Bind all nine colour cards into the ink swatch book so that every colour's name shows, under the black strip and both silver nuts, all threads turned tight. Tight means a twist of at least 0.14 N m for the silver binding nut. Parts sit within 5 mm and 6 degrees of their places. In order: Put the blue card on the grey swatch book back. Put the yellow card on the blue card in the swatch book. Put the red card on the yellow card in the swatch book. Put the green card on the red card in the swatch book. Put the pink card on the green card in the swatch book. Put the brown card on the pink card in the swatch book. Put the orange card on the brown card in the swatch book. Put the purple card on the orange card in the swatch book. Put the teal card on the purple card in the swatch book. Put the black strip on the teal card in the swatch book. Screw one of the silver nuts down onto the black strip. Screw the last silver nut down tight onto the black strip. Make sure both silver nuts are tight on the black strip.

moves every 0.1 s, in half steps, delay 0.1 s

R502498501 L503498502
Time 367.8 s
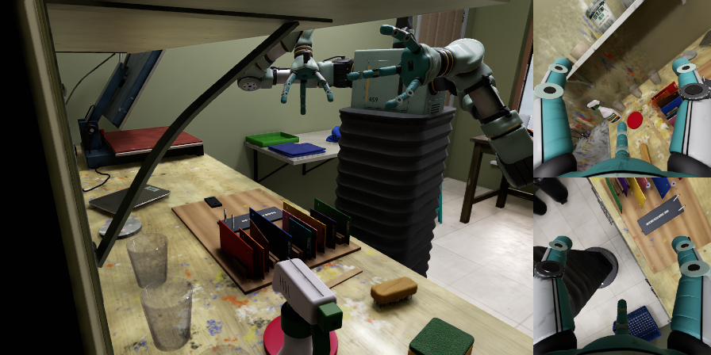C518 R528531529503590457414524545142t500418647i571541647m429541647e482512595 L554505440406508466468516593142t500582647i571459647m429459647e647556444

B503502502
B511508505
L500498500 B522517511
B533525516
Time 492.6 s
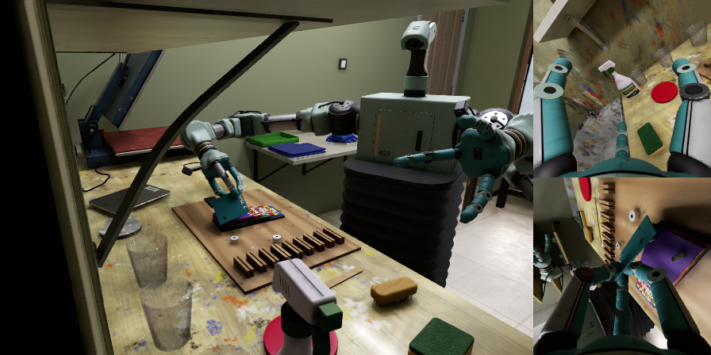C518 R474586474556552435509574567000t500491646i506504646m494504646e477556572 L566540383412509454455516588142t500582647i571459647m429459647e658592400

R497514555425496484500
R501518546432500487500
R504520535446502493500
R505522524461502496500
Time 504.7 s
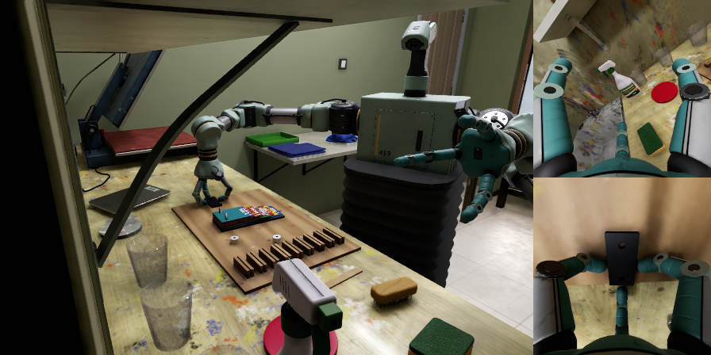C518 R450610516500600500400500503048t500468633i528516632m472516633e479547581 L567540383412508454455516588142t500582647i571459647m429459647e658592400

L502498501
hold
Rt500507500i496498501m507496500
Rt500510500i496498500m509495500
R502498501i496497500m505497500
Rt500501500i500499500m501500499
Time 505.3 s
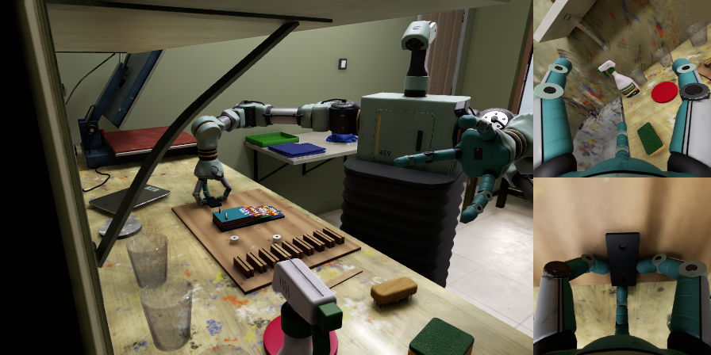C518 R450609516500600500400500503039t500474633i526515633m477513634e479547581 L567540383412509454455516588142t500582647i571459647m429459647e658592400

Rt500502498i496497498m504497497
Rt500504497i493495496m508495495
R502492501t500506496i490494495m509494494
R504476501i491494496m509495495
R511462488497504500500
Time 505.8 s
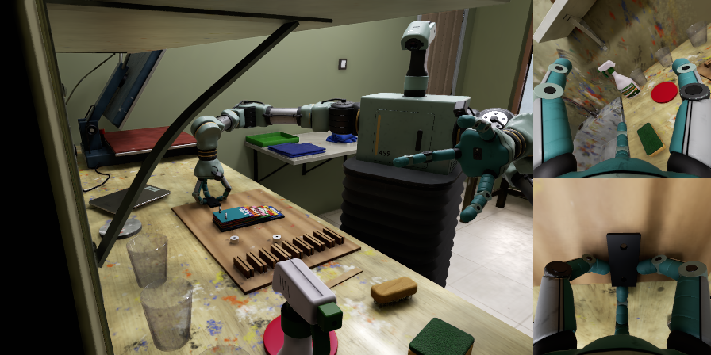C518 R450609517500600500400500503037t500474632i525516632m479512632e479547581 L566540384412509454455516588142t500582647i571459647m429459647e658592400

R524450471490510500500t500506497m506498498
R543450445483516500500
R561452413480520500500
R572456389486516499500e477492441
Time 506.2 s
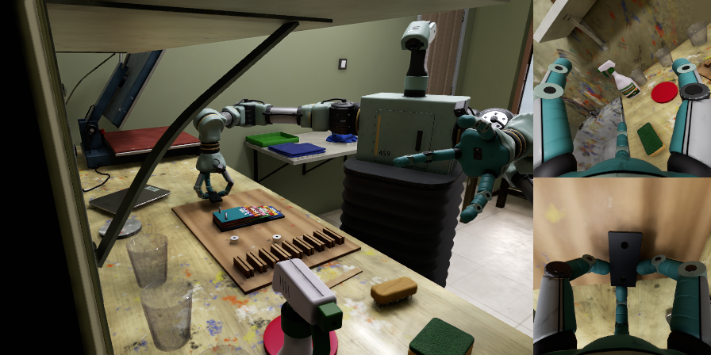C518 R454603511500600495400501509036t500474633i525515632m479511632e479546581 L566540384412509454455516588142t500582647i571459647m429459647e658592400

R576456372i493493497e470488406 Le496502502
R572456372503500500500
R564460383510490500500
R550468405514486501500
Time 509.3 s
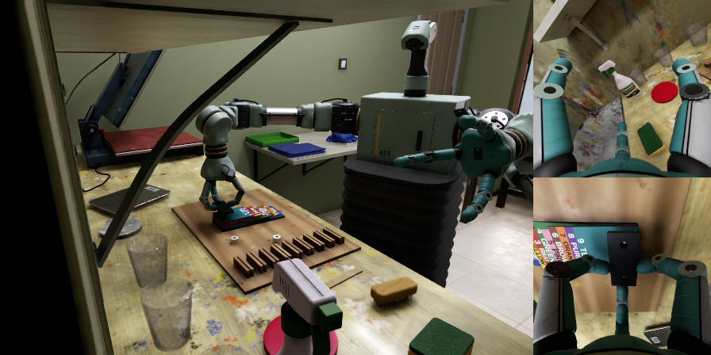C518 R464597477503600500400503504037t500474633i526515632m480512632e472542547 L567540383412509454455516588142t500582647i571459647m429459647e658592400

R502498501501502498500
R504500501
R504504501
R504508501
R503512502
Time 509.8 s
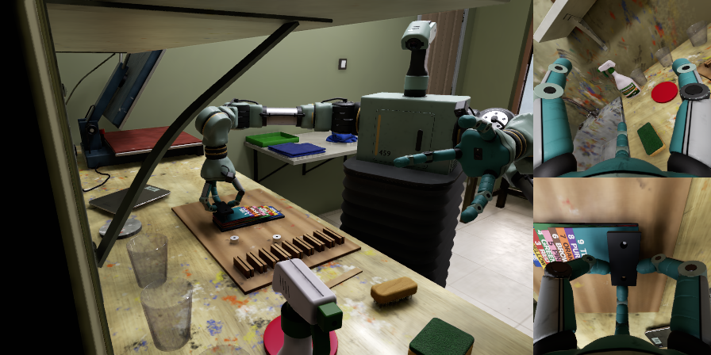C518 R464598477504600500400504505037t500474633i526515632m480512632e472542547 L566540383412509454455516588142t500582647i571459647m429459647e658592400

R503512502
R502512501
R502512501
R502512501
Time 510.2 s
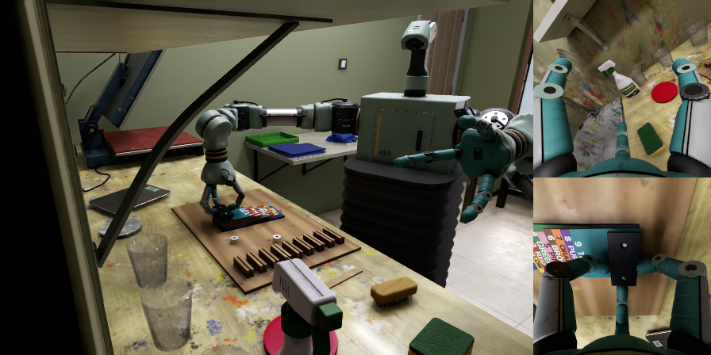C518 R464600477504600500400504505037t500474633i526515632m479512632e472544547 L566540383412509454455516588142t500582647i571459647m429459647e658592400

R502510501
R502506501
Rm503499499
hold
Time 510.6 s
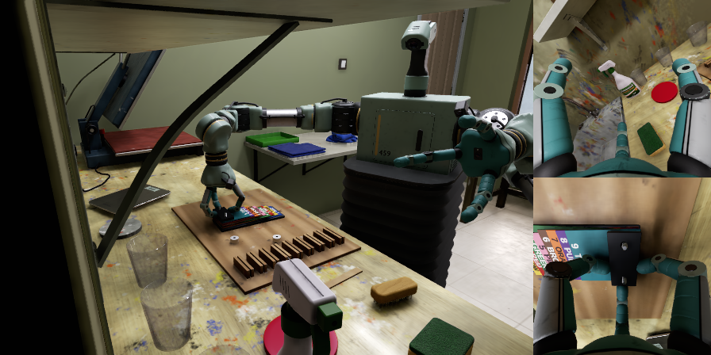C518 R464602477504600500400504505037t500474633i526515632m479512632e472545547 L566540383412509454455516588142t500582647i571459647m429459647e658592400

hold
Rt500504498i496496498m502499499
R503496502t500499500i499500500m501500500
Rt500498500i501501500m499501500
Rt500497500i502501502m498502500
Rt500496500i503502503m496502500
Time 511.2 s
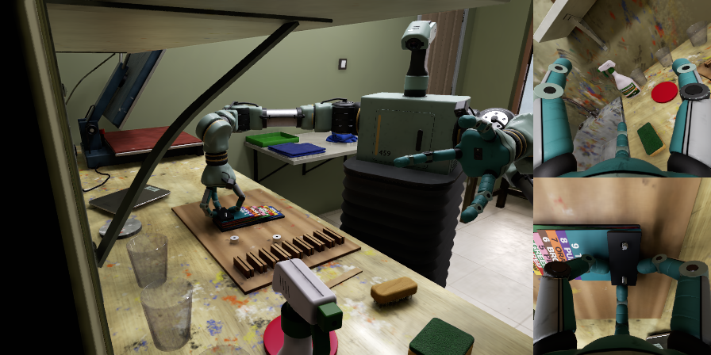C518 R464602477504600500400504505039t500473633i527516632m478512633e472545547 L566540383412509454455516588142t500582647i571459647m429459647e658592400

Rt500495501i505502505m493504501
Ri506503506
Ri506503506
R503498500i507503506
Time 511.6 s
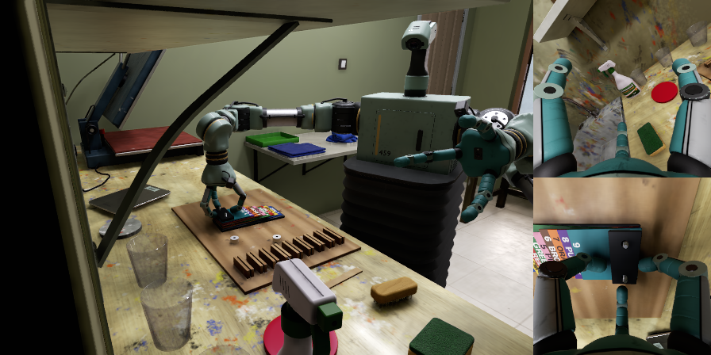C518 R465601477504600500400504505050t500468634i530518637m472516634e472544547 L567540384412508454455516588142t500582647i571459647m429459647e658592400

R501490498i499499498
R502476501t500499500i496497494
R502466501
R503460502i498499497
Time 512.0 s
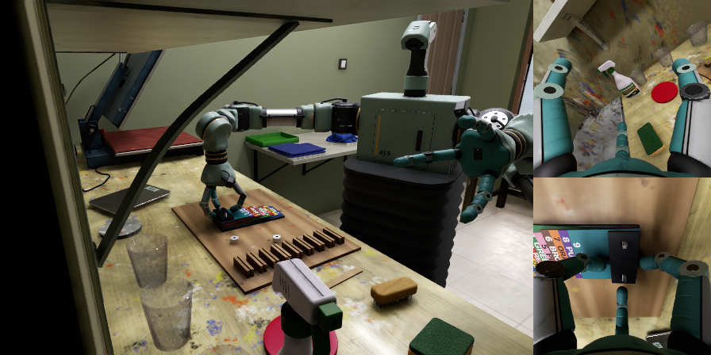C518 R464600477504600500400504505051t500467634i530517636m471517634e472544547 L566540383412509454455516588142t500582647i571459647m429459647e658592400

R503460502
R502470501
hold
hold
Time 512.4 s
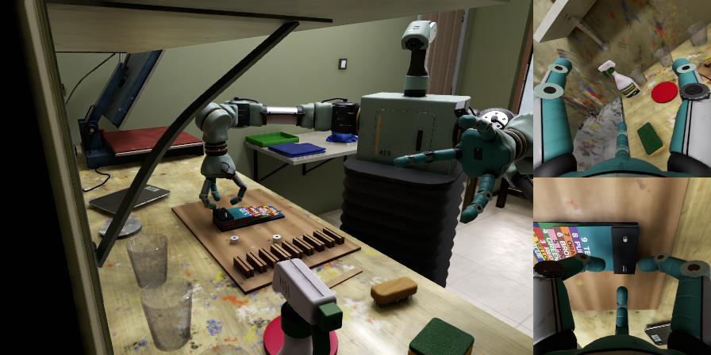C518 R464595477504600500400504505050t500467634i529516634m471517634e472541547 L567540383412508454455516588142t500582647i571459647m429459647e658592400

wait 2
Rt500498502i502501502m498501502
Rt500488509i511506509m489506509
Rt500473514i526515514m474515514
Rt500464512i536521511m464521511
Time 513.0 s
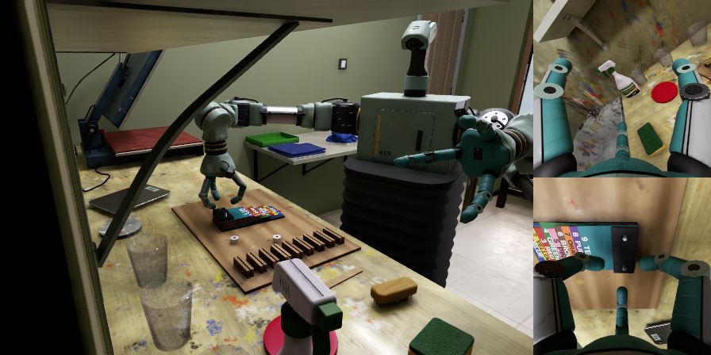C518 R464595477504600500400504505057t500463637i532518637m468518637e472541547 L566540383412509454455516588142t500582647i571459647m429459647e658592400

Rt500469505i531518504m469518504
Rt500477499
hold
hold
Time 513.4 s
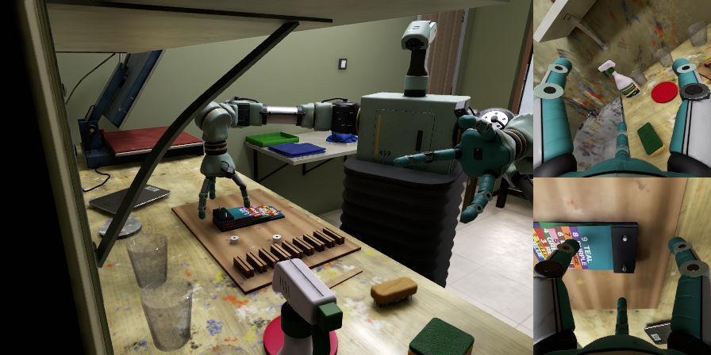C518 R464595477504600500400504505140t500424648i569540647m431539647e472541547 L566540383412509454455516588142t500582647i571459647m429459647e658592400

hold
R506496499503498500500t500503500i498499500m502499500 L504490515494510498500t500497500i498501500m502501500
R508494496504496501500t500513500i491495500m509495500 L505484531491520496500t500489500i490506500m510506500
R513492492507494500500i490495500m510494500 L506480549483534493500t500488500i490506500m510506500
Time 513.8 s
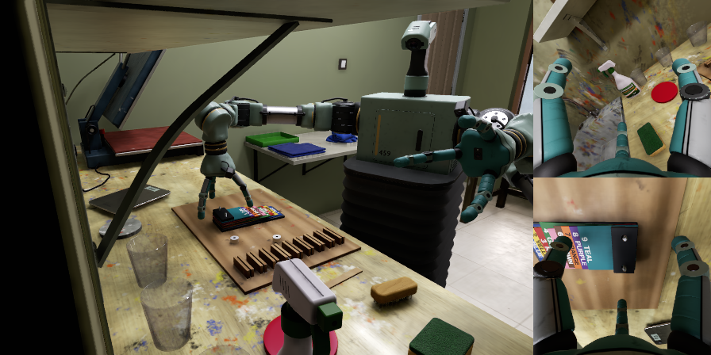C518 R464595477504600500400504505142t500419647i570540647m430540647e472541546 L566540384411509454456516588142t500581647i571459647m429459647e658592400

R517492490507494500500t500510499i491495499m509495499 L505480564477544491500t500490500i490506500m510506500
R522494487509494502500t500506499i492495499m509495499 L506482579469554487500t500493500i491505500m509505500
R523498485510492500500t500505500i491495500m509495500 L503482594465562484500t500494500i490506500m510505500e533460485
R529500481512490501500t500505500i490494500m510494500 L498484608460568480500t500495500i490505500m510505500e515454479
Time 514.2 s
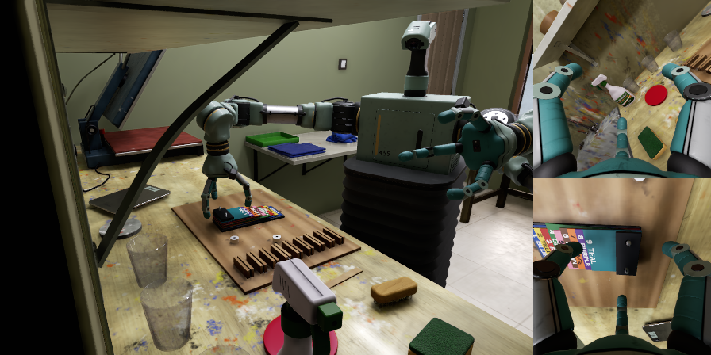C518 R466594475504600504400504502118t500433646i558534647m442533647e472539543 L567537393404509473476528593119t500568647i558467647m442467647e665587399

R530502480512490501500t500506500i490494500m511494500 L491488617458572479500t500494500i491505500m509506500e489452475
R535500476512488501500t500507500i490494500m510494500 L482494626454572478500t500493500i490506500m510506500
R538502476512488501500t500508500i490494500m510494500 L476498634452572477500t500492500i490506500m510506500
R541502471510488500500t500508500i490494500m510494500 L469506641452568477500t500492500i490506500m510506500
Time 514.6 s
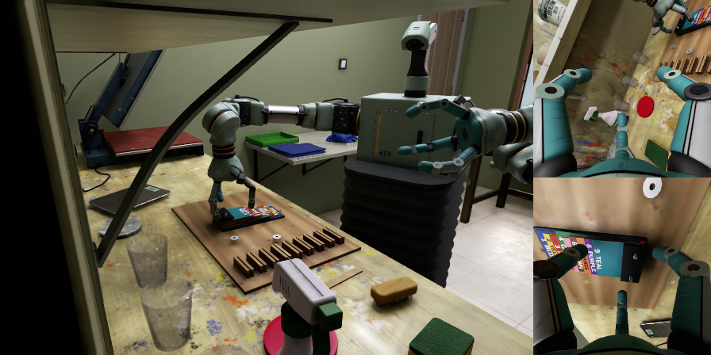C518 R471594472503599511400503496095t500440647i547527647m454526647e473538536 L565536411402518507515549586096t500560647i547473647m453473647e666579395

R544502470510490500500t500508500i490494500m510494500 L461510645452564477500t500492500i490506500m510506500e389438468
R548502468507490500500t500508500i490494500m510494500 L452518643454556478500t500492500i490506500m510506500e368440477
R552502466506490499500t500509500i489494500m511494500 L443524642455548480500t500492500i489506500m511506500e355442485
R553500465503490500500t500512500i489494500m511494500 L437532637460538480500t500489500i489506500m511506500e351440497
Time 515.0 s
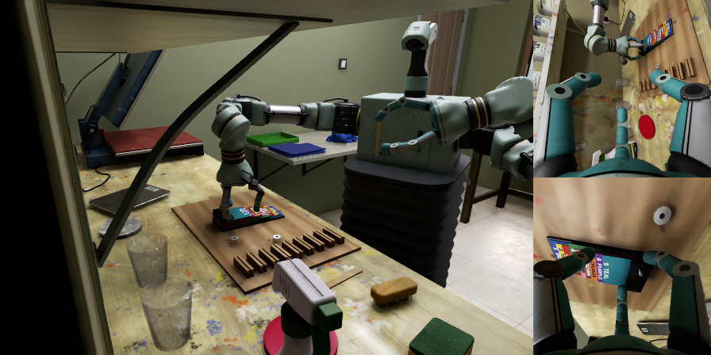C518 R477595467502599517401503490071t500450647i535520647m466520647e474537528 L559538434412535533548564559071t500550647i535480647m465480647e651569390

R556500464501490498500t500512500i489494500m511494500 L432540633464530481500t500488500i495503500m505503500e345442512
R556500464498492499500t500512500i495497500m505497500 L424546628469520482500t500488500i495503500m505503500e342448526
R553500465497494500500t500512500i495497500m504497500 L417552620472510484500t500487500i497502500m503502500e342458540
R552498466494496501500t500512500 L411560611479500485500t500496499i494504498m507504498e349466553
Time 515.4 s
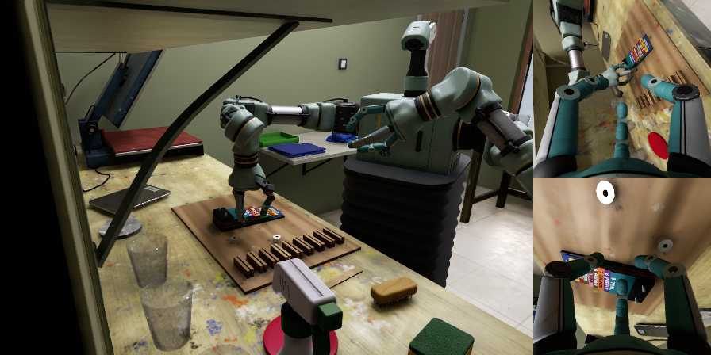C518 R486596461501598518401504485043t500464647i524514647m477513647e476537521 L549545456424552540565568535049t500537647i526485647m474485647e627559390

R549498467492496501500t500502499i495497498m505497498 L409566604483490485500t500486495i480511491m520511491e355484562
R547498470490498500500t500504498i491495496m509495496 L405572596491482486500t500497499i497502499m503502499
R545498473487500501500t500501500i498499500m501500500 L402576587495474486500t500487496i488507494m512507494
R541498475487500501500t500506499i496498499m503498499 L399582577499468487500t500502502i510494504m490494504
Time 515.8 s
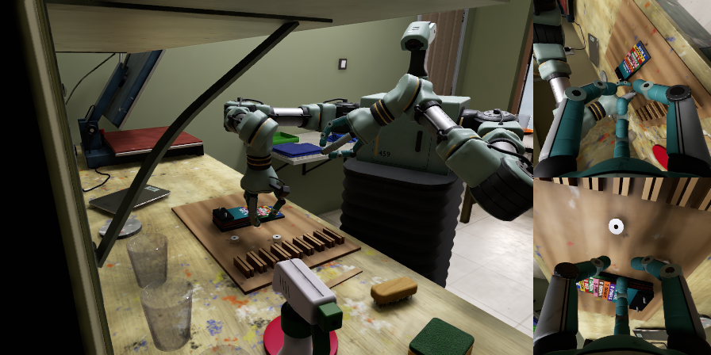C518 R493596456500599515402503483030t500472646i518511645m482510645e477539516 L534556472428562532570565529020t500524644i513492642m487492642e602554400

R537498477487502501500t500508498i494497497m506497497 L397588569507460488500e398534591
R534500480487502501500t500501501i503502501m497502501 L397594559511454488500e410556595
R530500483487502501500 L397598549517450487500e424568593
R526504485487502501500t500497502 L402602539520448490500
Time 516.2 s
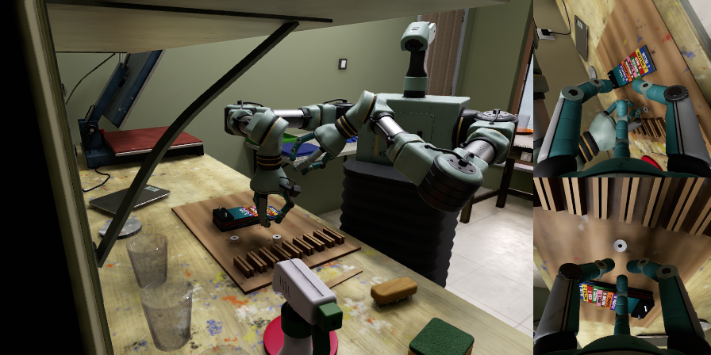C518 R499596452500600508401501483019t500479645i514508644m486508643e478541514 L517570483428567519568560544034t500526646i521488646m479488646e585557413

R522506487490502500500 L410604531522450491500
R517508490493502500500 L426598520520456493500
R512506494494502501500 L442588512519462494500
R507504498 L462572504514474498500
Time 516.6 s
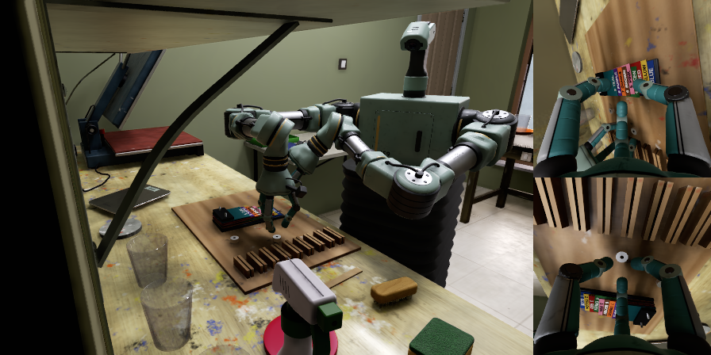C518 R502597450500600502401500484030t500477647i520512646m480511646e478543514 L502586489429570507556550566036t500526646i523487646m478487646e576568427

R506502499 L480556503508482499500
L492536501
hold
hold
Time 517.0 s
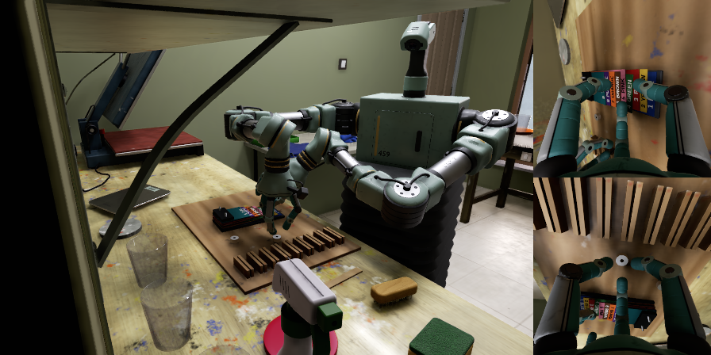C518 R503598449500600500401500485030t500476647i520512646m480511646e478544514 L496597489429571503548545575036t500526646i523487646m478487646e575576433

hold
L503498500
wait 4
L506494499
L507494500
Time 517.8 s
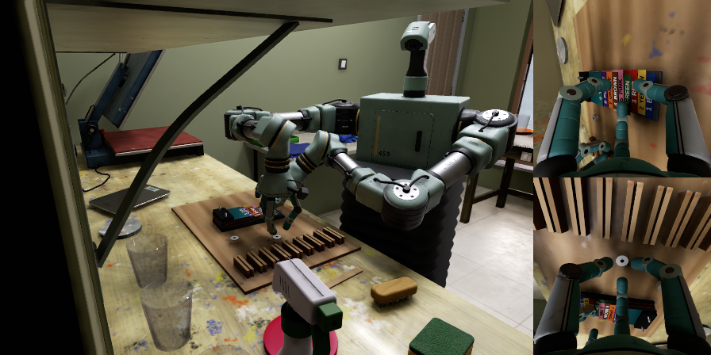C518 R503598449500600500401500485030t500476647i520512646m480511646e478544514 L496598489429571502548545576036t500526646i523487646m478487646e575577433

hold
hold
hold
R504510501
R503522500
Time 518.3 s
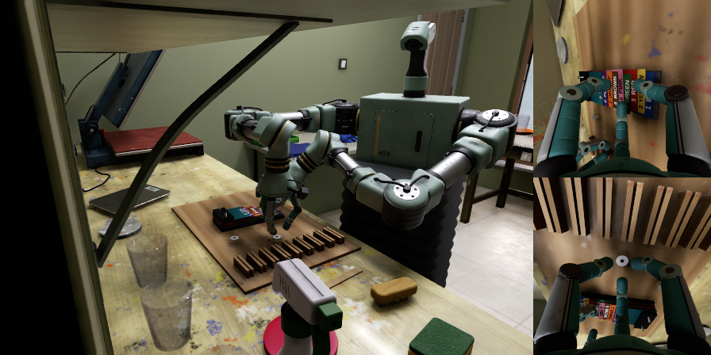C518 R503598449500600500401500485030t500477647i520512646m480511646e478544514 L496598489429571502548545576036t500526646i523487646m478487646e575577433

R503534500
R503536500
R503530500
R504522501
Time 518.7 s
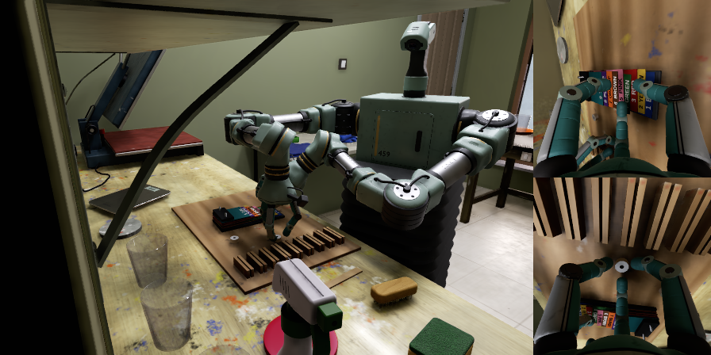C518 R503604449500600500401500485030t500477647i520512646m480511646e478547514 L496598489429571502548545576036t500526646i523487646m478487646e575577433

R504512501
hold
hold
Ri501500500
hold
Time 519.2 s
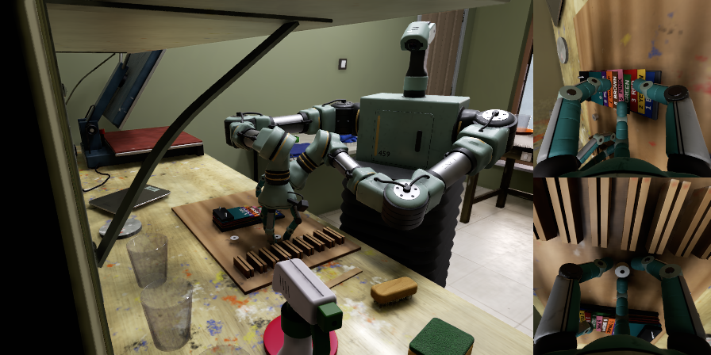C518 R503606449500600500401500485030t500477646i520512646m480511646e478549514 L496598489429571502548545576036t500526646i523487646m478487646e575577433

hold
R502498501t500504500i497498500m503498500
R502496501
R502496501500500500500t500505500m504498500
Rt500505500i496498500m504498500
Rt500504500i496498500m504498500
R503492500t500503500i496498500
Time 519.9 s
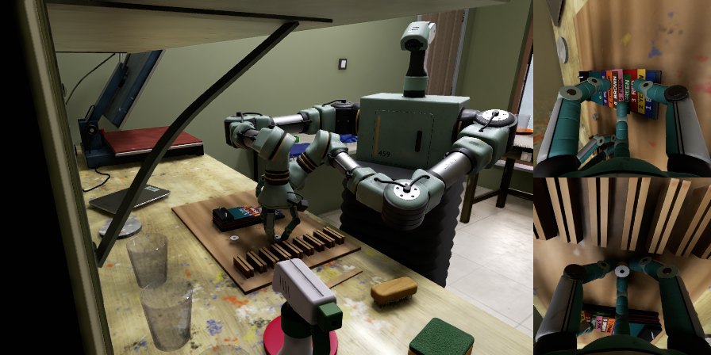C518 R503606449500600500401500485021t500482646i517510646m484509646e478549514 L496598489429571502548545576036t500526646i523487646m478487646e575577433

R504480501t500502499i498499499m502499499
R499464502502498501500t500505497i494496496m507496496
R480450510509490512500t500509496i489493494m511494494
R453442520517478525500t500509496i489493494m511493494
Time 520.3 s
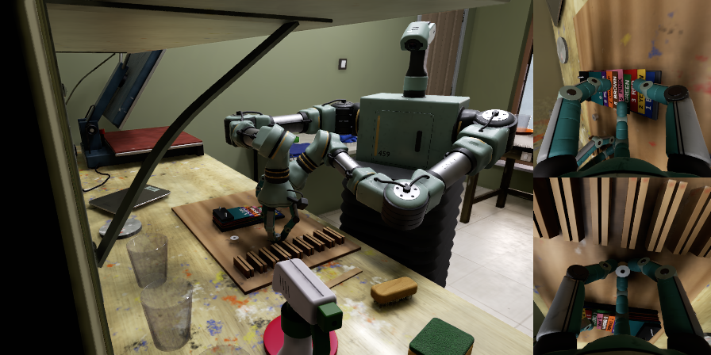C518 R503604449500600500401500485018t500484646i515509646m485509646e478548514 L496598489429571502548545576036t500526646i523487646m478487646e575577433

R417442536524464535500e504416501
R386442550528454536500m510494495e501414518
R365448565524450525500e491430553
R360452573517452507500m510495495e484448580
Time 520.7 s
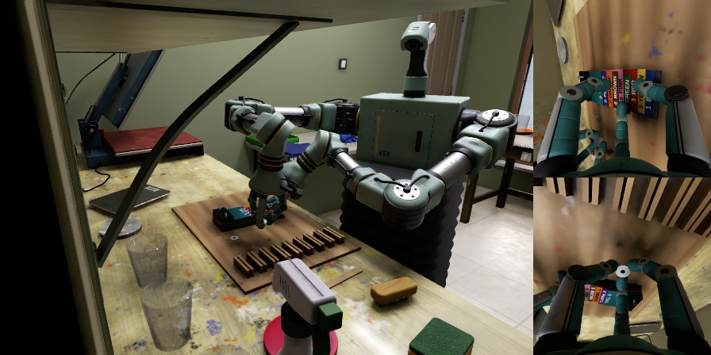C518 R492595453484598509406488468016t500485646i515508646m486508646e478535514 L497598489429571502548545576036t500526646i523487646m478487646e575577433

R371462574501460486500e476482604
R394470566488472466500
R426486550481484461500
R456496532482492467500 L503496500
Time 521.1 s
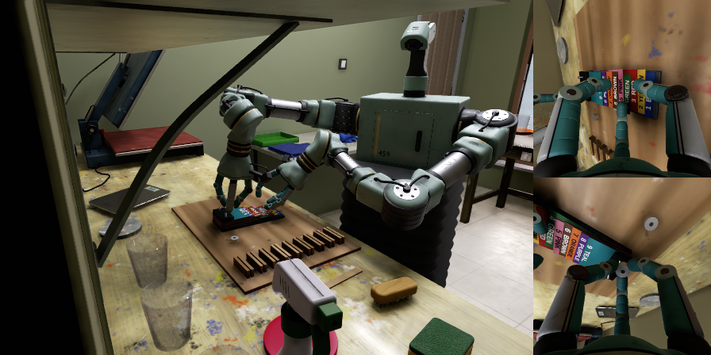C518 R470589465484598510415492447016t500485646i515508646m486508646e475530529 L496598490429571502548545576036t500526646i523487646m478487646e575577433

R480502517487496481500
R495500506493498490500
R500498503
hold
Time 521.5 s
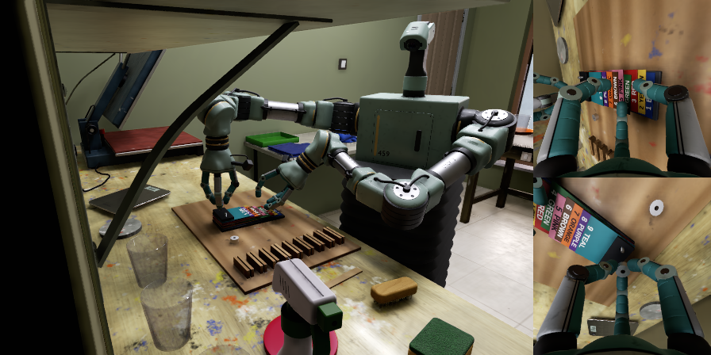C518 R465589469499600501417500445016t500485646i515508646m487508646e473533538 L496598489429571502548545576036t500526646i523487646m478487646e576577433

hold
hold
R514502495
R524506491
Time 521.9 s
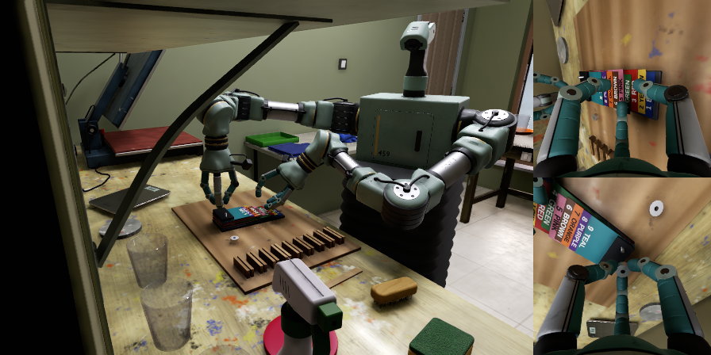C518 R465589469500600500417500444016t500485646i515508646m487508646e473533538 L496598489429571502548545576036t500526646i523487646m478487646e575576433

R531512488
R528516489498500499500
R519514494
R512510497
